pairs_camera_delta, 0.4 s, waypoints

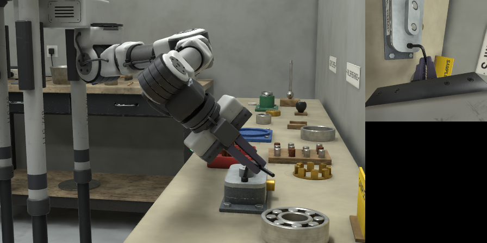R 127 74 926, 71 64 29, 65 -76 7, 6. Base. Camera 1167, 0 -99 -16

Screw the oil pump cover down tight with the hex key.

position x=+0 y=+2 z=-1 rotation rx=+0.6 ry=+0.5 rz=-3.5 grip=-6 | base forward=+0 left=+0 turn_left=+0.0
